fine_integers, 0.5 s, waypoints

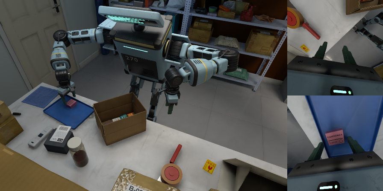R 450 -380 825, 0 -2 -100, 100 -8 1, 78. L 422 324 1011, 0 0 -100, -87 -49 0, 50. Base. Camera 1123 463 1729, -69 -28 -67, -40 92 2
45025,-37998,82467,22924,21257,-133,7824,42199,32422,101109,27107,-15843,-16,5014,0,0,0

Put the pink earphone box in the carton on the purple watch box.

44977,-38030,78890,22899,21257,-88,7824,42157,32438,101130,27106,-15841,-7,5013,-20,-19,-1
